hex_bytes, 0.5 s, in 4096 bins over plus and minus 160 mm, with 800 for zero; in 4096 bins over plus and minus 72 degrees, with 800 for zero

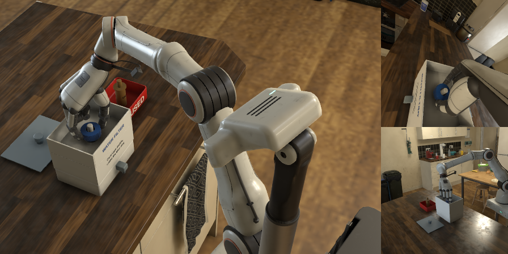R -283 1121 1096, 2 100 -1, -80 1 -60, 29, tips 21 30 176, 22 101 178, 9 61 100, -14 57 89, -30 56 81. Base. Camera 1279, 0 71 70, 100 0 0

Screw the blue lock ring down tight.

7FA8017FA809808CC0E4580982A7FC7FC7E27F18017FA7BF80380B7C07F880E7CE800800800
